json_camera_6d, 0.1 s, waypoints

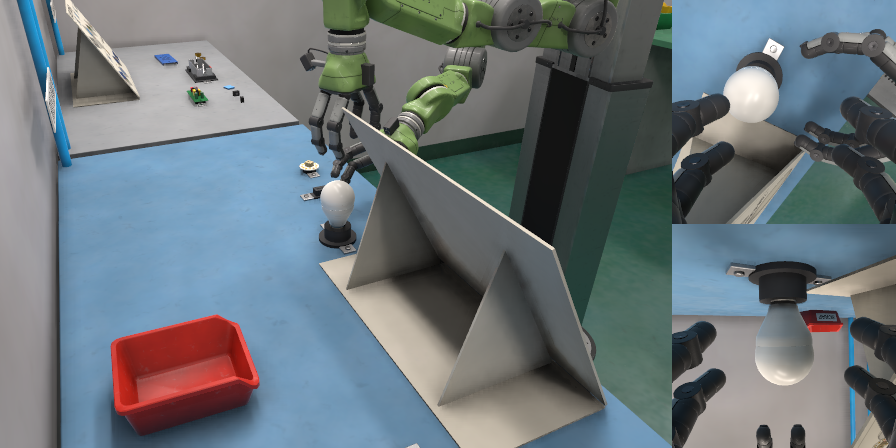R 47 -69 993, -56 71 -42, 78 31 -54, 86, tips 18 -51 146, 18 51 147, -18 51 147, -18 -51 147. L 19 -140 924, 1 86 50, 62 -40 68, 71, tips 18 44 147, 18 -43 147, -18 -43 147, -18 43 147. Base. Camera 515, 0 -87 -50
{"right": {"position": [0.047, -0.069, 0.993], "rotation": [0.255, 0.632, 0.732, 0.785, 0.307, -0.538], "gripper": 0.086, "thumb": [0.018, -0.051, 0.146], "index": [0.018, 0.051, 0.147], "middle": [-0.018, 0.051, 0.147], "ring": [-0.018, -0.051, 0.147]}, "left": {"position": [0.019, -0.140, 0.924], "rotation": [-0.786, -0.302, 0.540, 0.618, -0.402, 0.675], "gripper": 0.071, "thumb": [0.018, 0.044, 0.147], "index": [0.018, -0.043, 0.147], "middle": [-0.018, -0.043, 0.147], "ring": [-0.018, 0.043, 0.147]}, "base": [0.000, 0.000, 0.000]}

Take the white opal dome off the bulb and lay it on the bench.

{"right": {"position": [0.046, -0.069, 0.993], "rotation": [0.263, 0.621, 0.739, 0.782, 0.311, -0.540], "gripper": 0.087, "thumb": [0.018, -0.052, 0.147], "index": [0.018, 0.051, 0.147], "middle": [-0.018, 0.051, 0.147], "ring": [-0.018, -0.051, 0.147]}, "left": {"position": [0.001, -0.121, 0.921], "rotation": [-0.786, -0.308, 0.536, 0.618, -0.395, 0.680], "gripper": 0.072, "thumb": [0.018, 0.044, 0.147], "index": [0.018, -0.044, 0.147], "middle": [-0.018, -0.044, 0.147], "ring": [-0.018, 0.044, 0.147]}, "base": [0.000, 0.000, 0.000]}
